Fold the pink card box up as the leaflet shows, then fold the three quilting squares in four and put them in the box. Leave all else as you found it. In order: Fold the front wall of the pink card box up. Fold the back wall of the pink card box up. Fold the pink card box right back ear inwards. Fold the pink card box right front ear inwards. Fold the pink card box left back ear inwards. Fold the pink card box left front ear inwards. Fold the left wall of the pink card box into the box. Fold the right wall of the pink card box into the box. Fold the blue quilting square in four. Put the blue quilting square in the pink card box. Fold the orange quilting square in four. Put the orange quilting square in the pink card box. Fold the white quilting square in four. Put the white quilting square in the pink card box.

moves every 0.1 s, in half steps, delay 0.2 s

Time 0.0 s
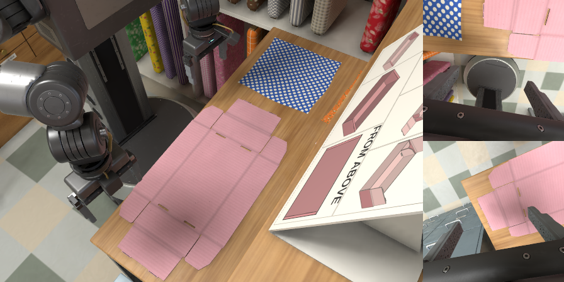C556 R436679338500600500569500573110e378593349 L482696441500600500431500427110e524594473

hold
R501502506500494500500 L501502492
R506508515500484500496 L501504478500498500500
R508514526500474500500 L503508464500496500500
R511516532500468500493 L505510454500494500500
R513516536500466500500 L506510448500494500500
R514516541500462500497 L504510444500494500500
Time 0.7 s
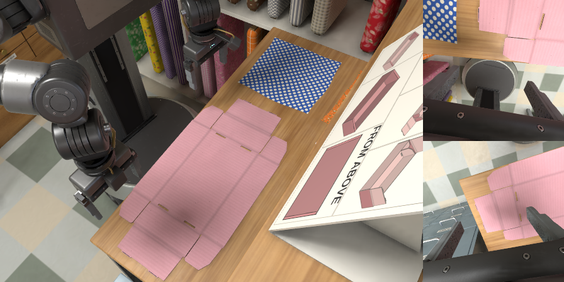C556 R438681342500600500558500582103e379594349 L483697435500600500433500426110e523596470

R514518543500460500500 L505512442500494500500
R514520543500458500497 L505512440498494500500
R514522545500456500500e521496505 L508512436498494500500
R516520545500456500497 L506512436500494500500
R516520545502456500500 L505514438500494500500
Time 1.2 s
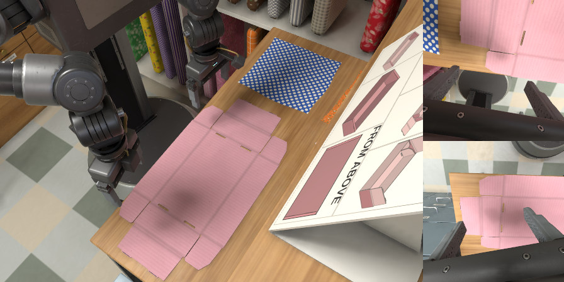C556 R441686353500600500524500597094e384594349 L484700419499600500437500422110e518600463

R514522543502456500500 L505514438498494500500
R512524538500456500500 L507514440498494500500
R512524538500458500497 L507514442498494500500
R511522536500458500500 L506514446
R509522532500460500500 L505514450500496498500
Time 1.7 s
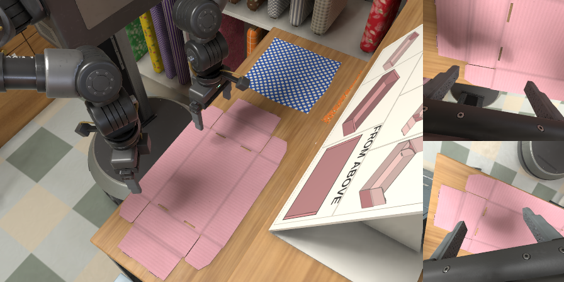C556 R444691362500600500491500600091e390595350 L486703406499600500441500420110e512605455

R507524523500464500500 L503514456
R505524519500466498500e516510500 L502514462500498500500
R504526513502468498500e512508500 L503514468498498500500
R502526510500468500500 L504514472
R501530508500470500500 L504516476
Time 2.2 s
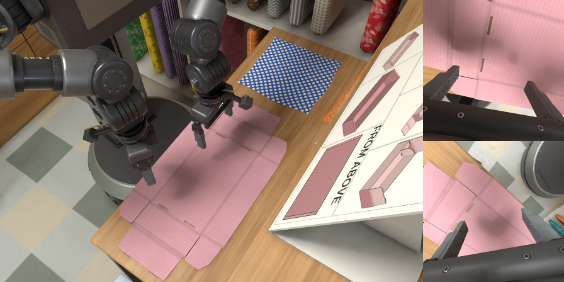C556 R446698368500600500459500591091e395598350 L487707395500600500443500418110e505610449

R499530506498470500500 L501518478
R501534504498472498500e504538486 L501518478
R501534506498472498500e504542486 L501518478
R501536504498474498500 L503518480
R501534504498474498500 L503518482
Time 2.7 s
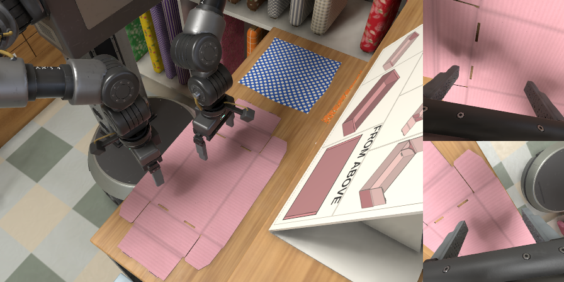C556 R446705369501600499440501580091e397604349 L487711390500600500443500418110e500614446

R501534504498474498500 L500518484e481510489
R501532504498476498500 L502518486
R499532504498478500500 L502516486
R500528502498480500500 L502514486
R502524502498482498500 L502512488
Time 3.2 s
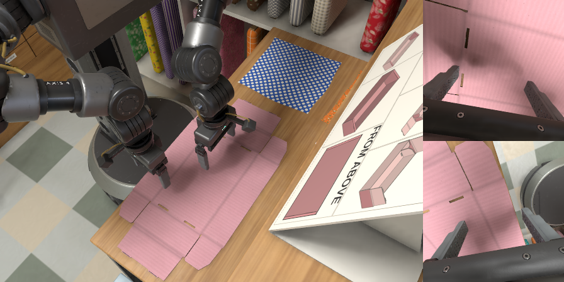C556 R447714370502600498424503565091e399610347 L487716386500600500443500418110e496618443

R502520502498486498500 L501510490
R500514502500490500500e499520494 L499508494
R500508502500494500500
hold
hold
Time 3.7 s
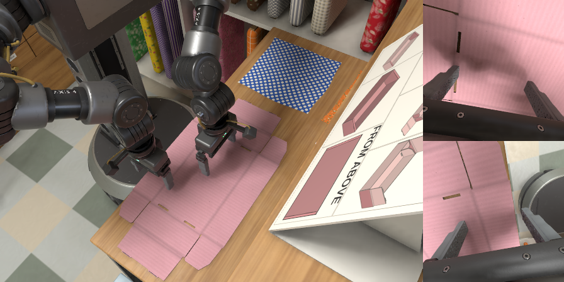C556 R447717370503600498418504557091e400614347 L488718384500600500443500418110e494621442

hold
hold
hold
R498498502498500498500 L500504500
R495498505495500493500 L500508502
R493496507493500491500 L500514502
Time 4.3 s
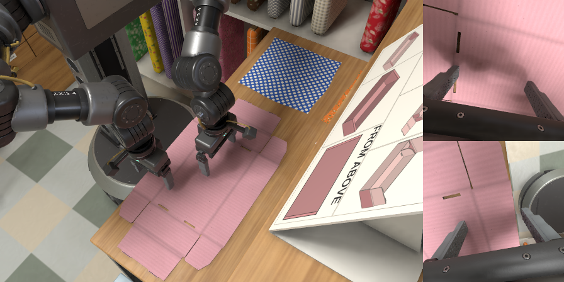C556 R447717370504600497418505557091e400614346 L488718384500600500443500418110e494621442

R493496507492500489500 L500516502
R493496507492500489500 L502516500
R491498509492500487500 L502516500
R491496507492500487500 L500512500
R493496507492500487500 L500510500
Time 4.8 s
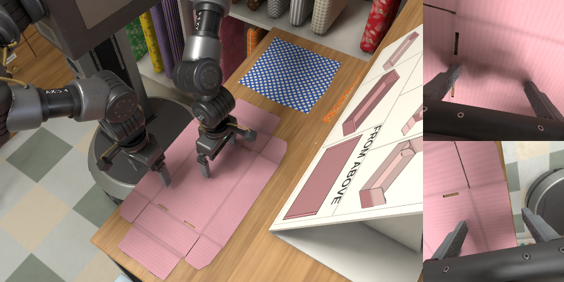C556 R445716372513599491419516556091e397614345 L488721384500600500443500418110e494623441

R495498505492500489500
R497500504492500489500
R500502502492500489500 L498510502
R500504500492500489500 L495510503
R502506500492500489500 L493510505
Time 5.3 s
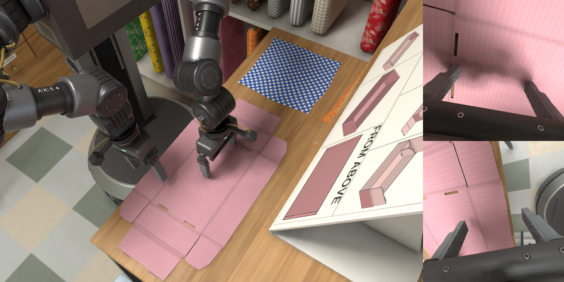C556 R444716373523596484421528555091e395615345 L488721384500600500443500418110e494623441

R502508498492500489500 L489510508
R500510500494500489500 L484510510
R500512500493500491500 L484510512
R500510498495500491500e497528495 L487510508
R500508498495500493500e497528495 L487510508
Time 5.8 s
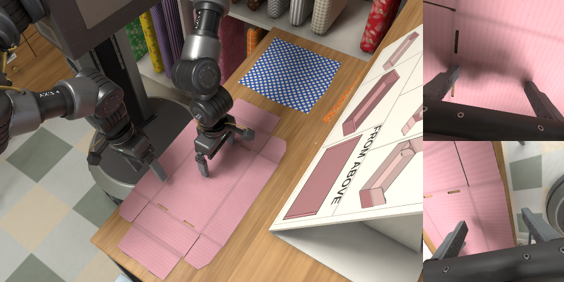C556 R444718373532592478424539553091e396619344 L487721385501600499443500418110e495622442

R500506498e493524495
hold
hold
R500500500 L495510503
hold
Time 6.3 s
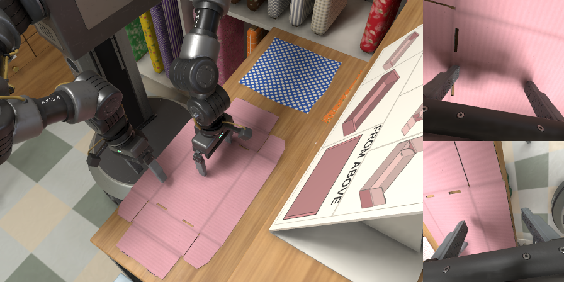C556 R444719373534591476426542552091e395623343 L485721386501600499443500418110e495622442

R502500498
R507500495
R511500492
R514500490 L498510502
R516498490
R513498492
R509498493
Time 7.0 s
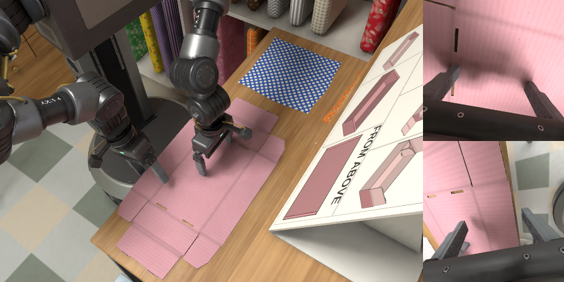C556 R446719372534591476426542552091e394624343 L485721386500600500443500418110e495622442

R505498495
R503496496
R502494498
R502492498
R502492498
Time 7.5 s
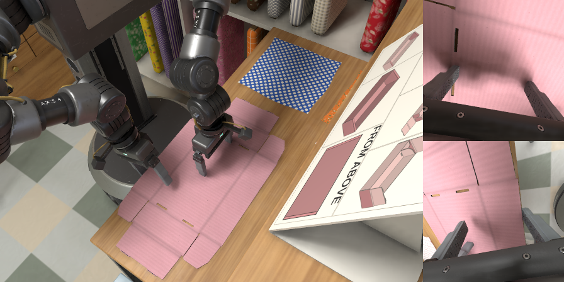C556 R448718370534591476426542552091e394623343 L485721386500600500443500418110e495622442

R502490498
R504490499
R505488497
R505486497
R507482497500500498497
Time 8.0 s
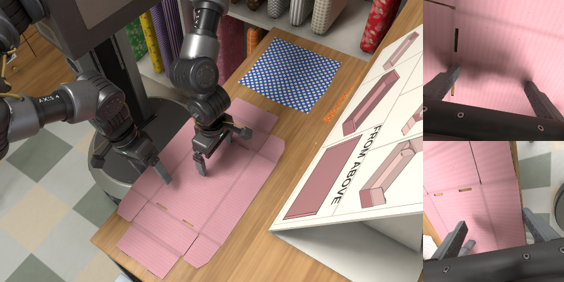C556 R448716370534591476425542552092e394621343 L485721386500600500443500418110e495622442

R509480497500500500497
R509480495
R513480494
R515478492
R515478492
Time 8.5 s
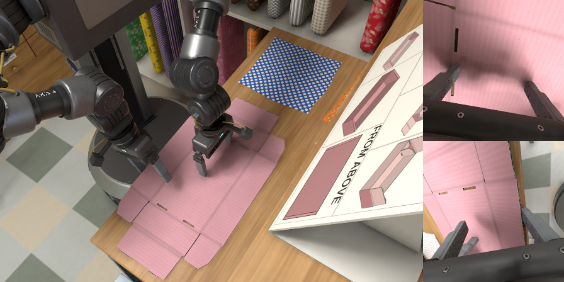C556 R449713369534591476425541552090e393618344 L486721386500600499444499417110e495622442

R518480491
R522480489
R524482487
R526482486
R526486486
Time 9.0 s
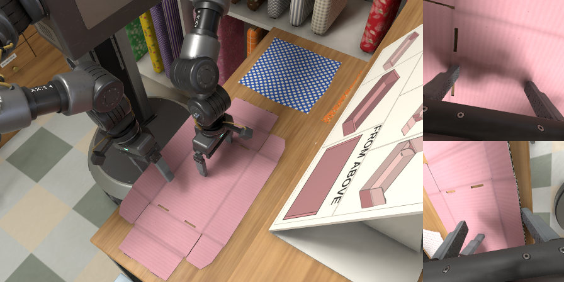C556 R451708367533591476425541552090e393615344 L486721386501600499444500417110e495622442

R529488484
R529490484
R533490481e506492503
R531492482e506492503
R527496484
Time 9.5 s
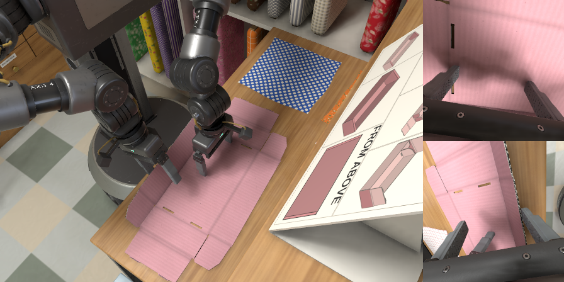C556 R457706364533591476425541552090e393614345 L486721386500600499443500418110e495622442

R522500489
R518500489
R515500492
hold
hold
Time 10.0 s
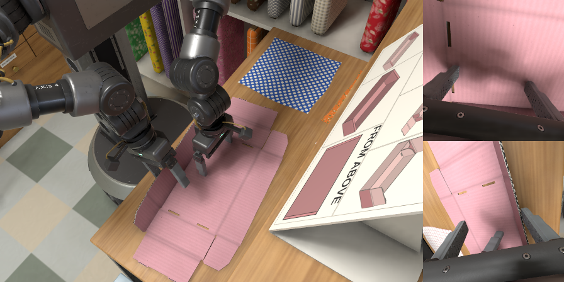C556 R461705361534591476425541552090e394614345 L486721386500600500443500418110e495622442

hold
L496512501
L498514502
L498516502
L498518502
R510498500500494498500 L498520502
R516496498500486498500 L500522500
R523494497500480498500
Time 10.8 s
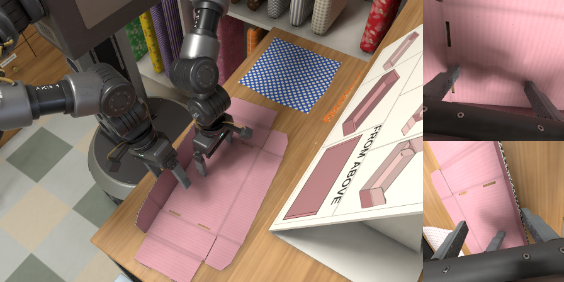C556 R461705361534591477424541550090e394614345 L486721386501600500443500418110e495622442

R525494496500480498500
R526496492500486498500
R526498490
R524500489
R524502489
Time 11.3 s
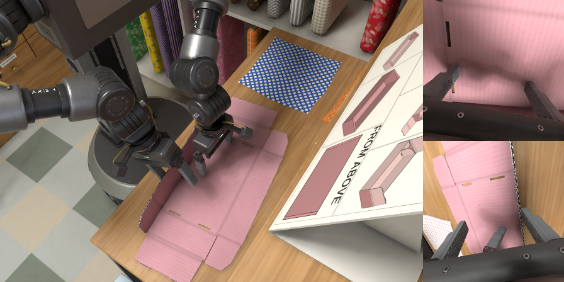C556 R466704360537591481419542541090e393615344 L486721386500600500443500418110e495622442

R522504489
R522506489
R522508489
R522508489
R520510491
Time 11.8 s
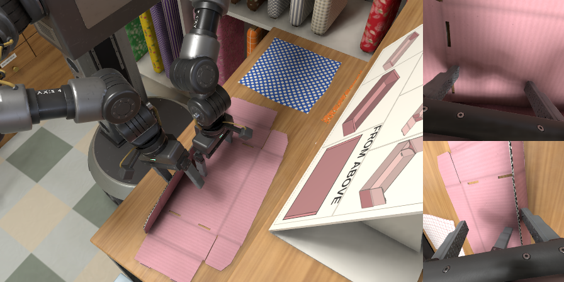C556 R469704358537591481419542541089e395615345 L486721386500600500443500418110e495622442

R517510492
R515510492
R515508492
hold
hold
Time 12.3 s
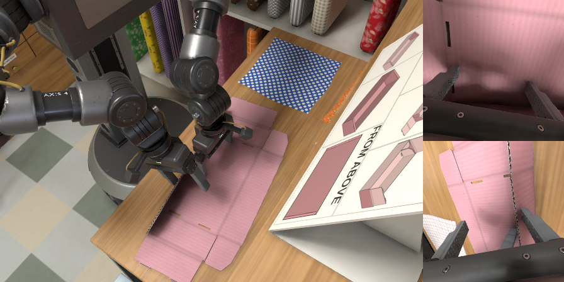C556 R472705357537591481419542541089e397616345 L486721386500600500443500418110e495622442

hold
R500502500
R491500503
R485496506e486490498
R482496509e486490498
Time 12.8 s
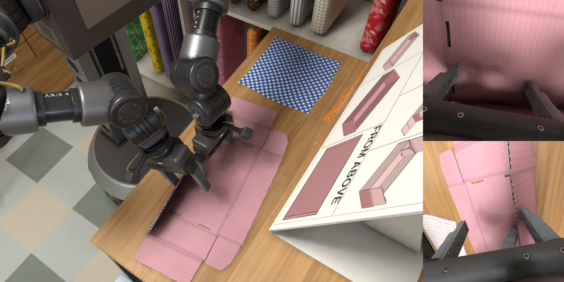C556 R471704358537591481419542541089e396616345 L486721386500600500443500418110e495622442

R480498509e486492498
R480500509e486494498
R480502509
R483502508
R489502504
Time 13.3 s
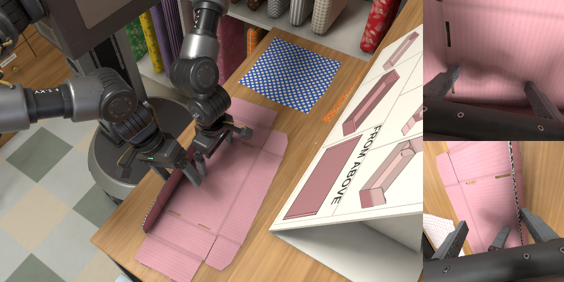C556 R466704360538591481419542541089e393614344 L486721386500600500443500418110e495622442

hold
hold
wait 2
R496504499
R491506503
R485510506
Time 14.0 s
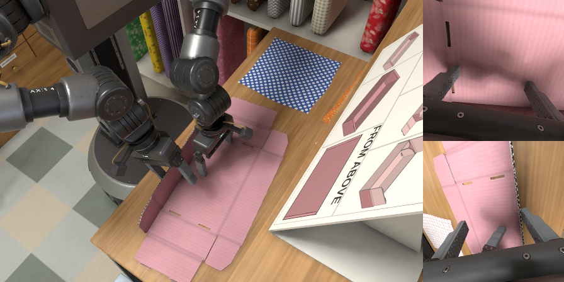C556 R464704361538591481419542541089e392614344 L486721386500600500443500418110e495622442

R485510506
R485510506 L500518500
R489510504 L500514500
L500508500
R498504500 L500502500
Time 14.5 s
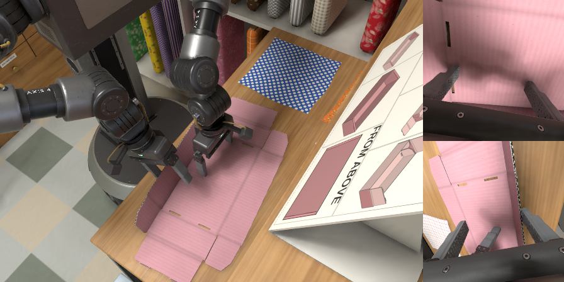C556 R460705363538591481419542541089e390615343 L486721386500600500443500418110e495622442

L502498500
L502494500
L506494499500498500500
L509496497500492500500
L515500494500486500500
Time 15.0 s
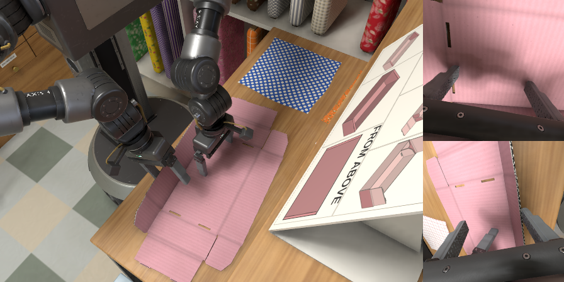C556 R460706363538591481419542541089e390615343 L486721386500600500443500418110e495621442

L517500494500482500500
L517500494500484500500
L515500496500488500500
L509504497500494500500
L504508499
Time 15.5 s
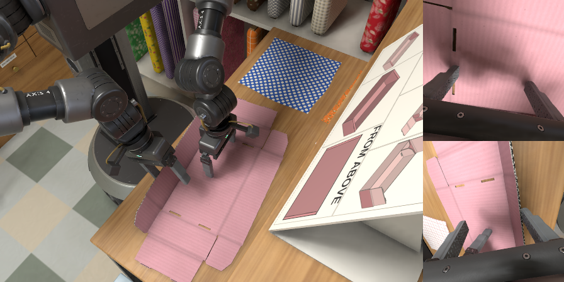C556 R460706363538591481419542541089e390615343 L489720385500600500453500412110e496623442

L502512498
L502516498
L502518498
L502522498
hold
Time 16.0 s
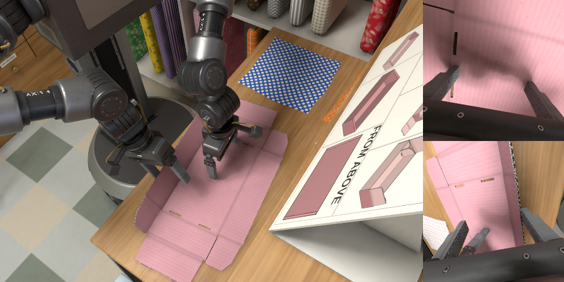C556 R460705363538591481419542541089e390615343 L490721384500600500454500411110e495624441

L502524498
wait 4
R505504495
hold
R505504495
hold
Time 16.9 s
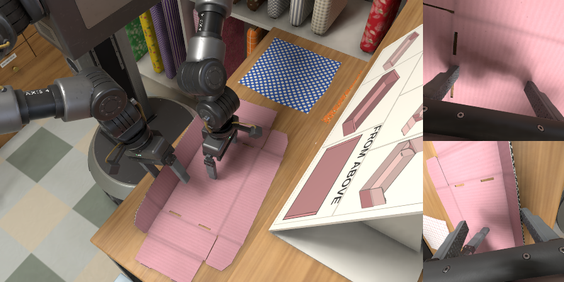C556 R460706363538591481419542541089e390616343 L490721384500600500454500411110e495625441

hold
hold
R511500492
R520496487
R529494482
R531496482
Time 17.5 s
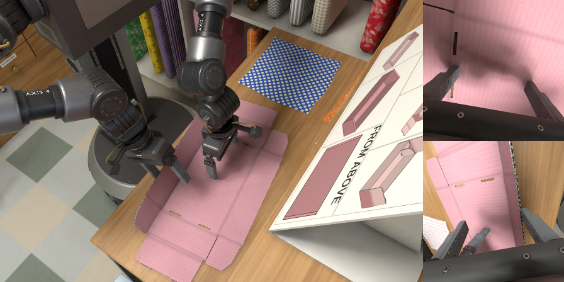C556 R461705362538591481419542541089e390615344 L490721384500600500454500411110e495625441

R531498482
R531500482
R531504482
R531504482
R531506482
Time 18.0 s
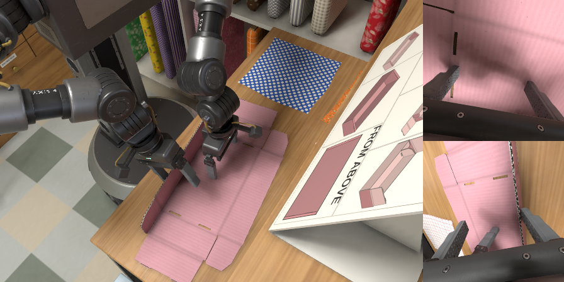C556 R468704359537591481419542541089e394615344 L490721384500600500454500411110e495625441

R531508484
R529510484e518502505
R526512486
R526514486
R524516485 L502524500
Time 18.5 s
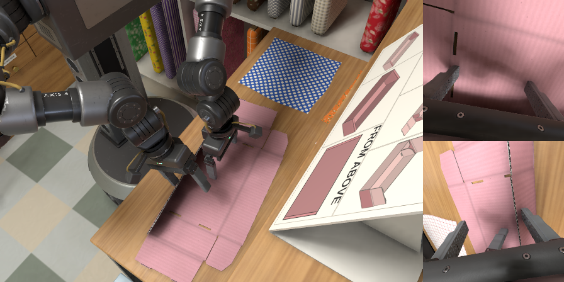C556 R473705356537591481419542541090e398616345 L490721384500600500455500411110e495625441

R522518487
R520518489
R518518491
R518518491
R516520490
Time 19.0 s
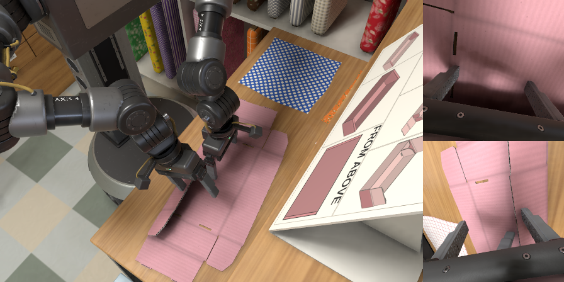C556 R476708354537591481419541541090e401618346 L490721384500600500455500411110e495625441

R516520490
hold
hold
hold
hold
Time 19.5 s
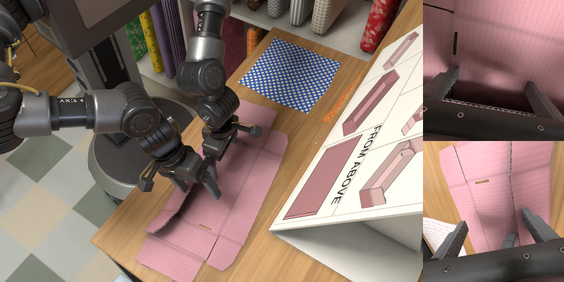C556 R478709354536592482418540541090e402619346 L490721384500600500455500411110e495625441

hold
hold
hold
hold
hold
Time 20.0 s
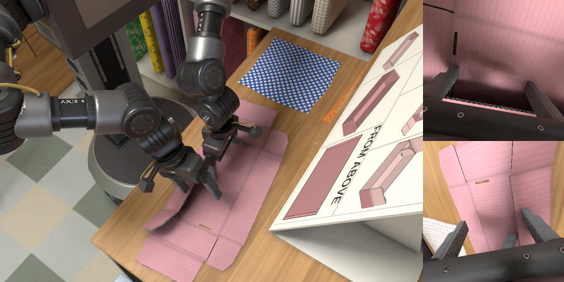C556 R478709354536591482418540541090e402619346 L490721384500600500455500411110e495625441

hold
hold
hold
hold
hold
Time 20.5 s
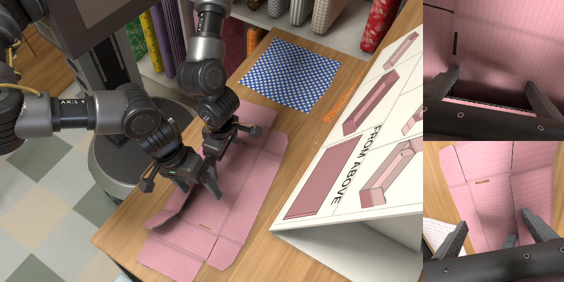C556 R478709354536591482418541541090e402619346 L490721384500600500455500411110e495625441

hold
R503502496
R496494499
R490486502
R485482506
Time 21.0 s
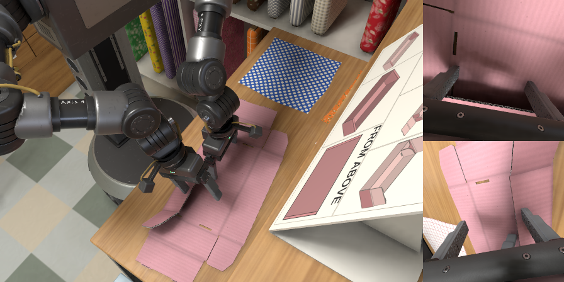C556 R477709354537591481419541541089e401619346 L490721384500600500455500411110e495625441

R481482507
R478484509
R476490511
R476494511
R476500511
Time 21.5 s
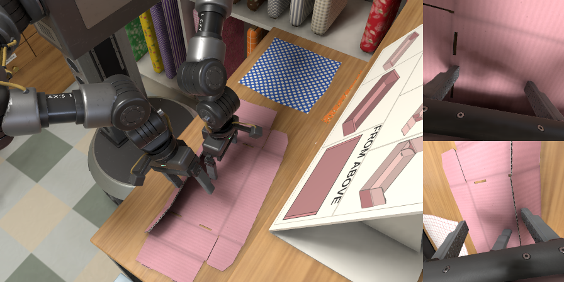C556 R472704357538591481419542541089e396616345 L490721384500600500455500411110e495624441

R476502511e486490498
R476506511
R478506509
R481506507
R485506506
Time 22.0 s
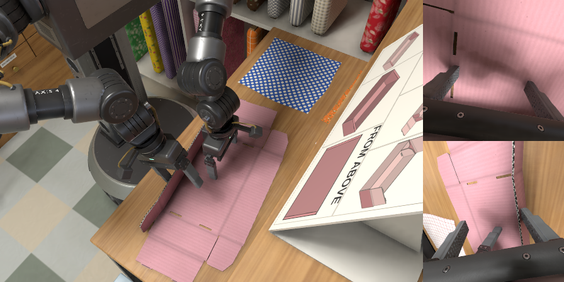C556 R467704359538590481419543541089e393614344 L490721384500600500455500411110e495624441

R491504503
hold
hold
hold
R513502492
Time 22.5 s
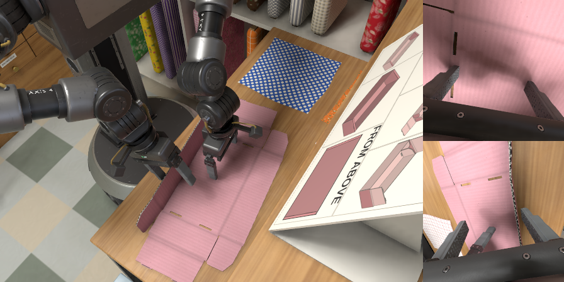C556 R463704361538591481419542541089e391615344 L490721384500600500455500411110e495624441

R524502487
R533502483500498500500
R535502481
R537506481
R537508481
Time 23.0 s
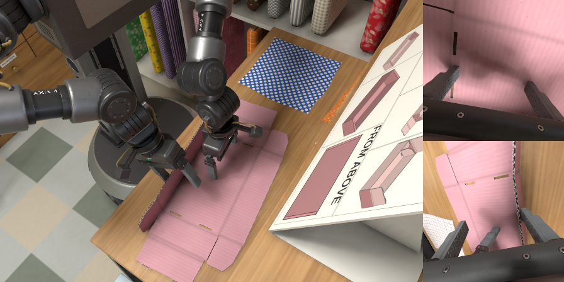C556 R468704359538591481419542541089e394615344 L490721384500600500455500411110e495624441

R535512481
R533516483
R531520482
R529522484
R526524486
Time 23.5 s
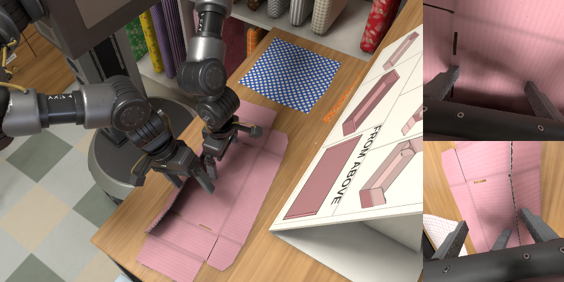C556 R475706355538591481419542541090e399618345 L490721384500600500455500411110e495624441

R522526489
R520530489e516512504
R520534489e512518502
R520536489e512520502
R518538489e508526499
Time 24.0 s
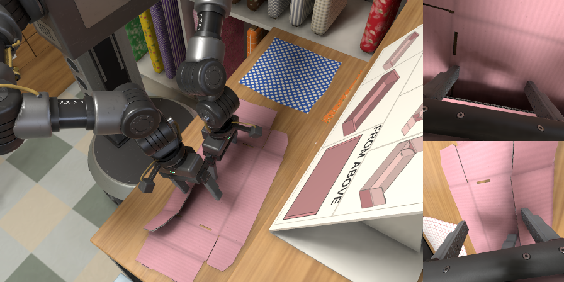C556 R478710353536591482418540541090e402619346 L490721384501600500455500411110e495625441

R516536490
R516534490
R515532492
R513528492
R509516495
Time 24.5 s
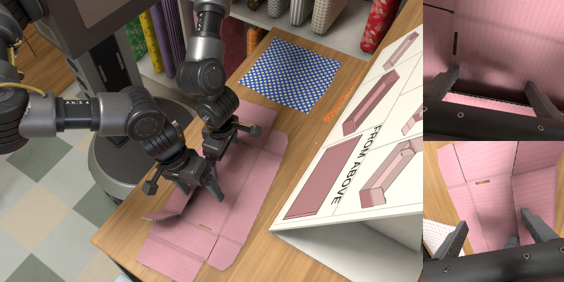C556 R479712353535592482418540541089e404621347 L490721384501600500455500411110e495625441

R502500498
R498486502
R491476505
R483472508
R476476511
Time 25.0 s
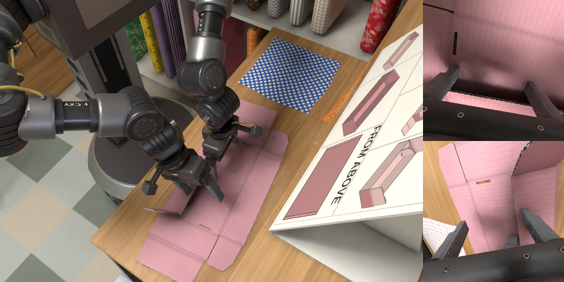C556 R478708354537591481419542540089e402619346 L490721384500600500455500411110e495625441

R472480512
R468484513
R468488513
R472492514
R476494513
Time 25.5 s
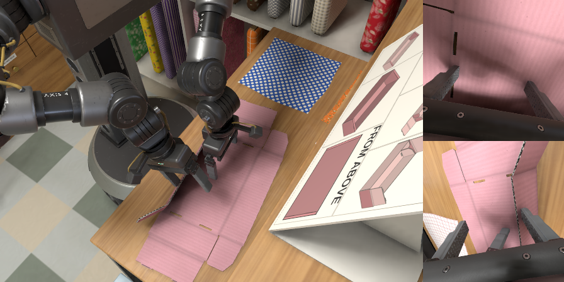C556 R471704357538590481419543540089e395615345 L490721384500600500455500411110e495625441

R480496509
R488498502
R496502499
hold
hold
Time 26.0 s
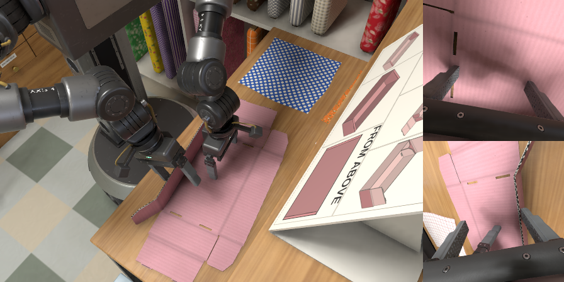C556 R466702359538590481419543540089e392614344 L490721384500600500455500411110e495625441

hold
R507492497501500504500
R509482495503500507500
R513476492505500509500e513472510
R514482490506500511500e517474511
R520492489508500513500
